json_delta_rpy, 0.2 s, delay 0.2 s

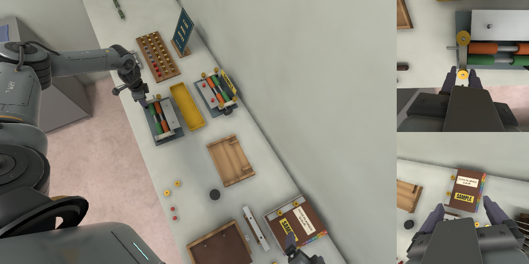R 331 -300 202, 57 0 -82, 0 -100 0, 94. L 387 562 79, 0 0 -100, -59 -81 0, 31. Base. Head 42 69. Camera 202 37 903, 27 24 -93, 66 -75 0

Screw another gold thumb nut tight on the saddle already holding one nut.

{"left": {"position": {"x": -0.1, "y": -0.4, "z": -0.4}, "rotation": {"roll": 0.1, "pitch": 0.1, "yaw": 22.1}}}
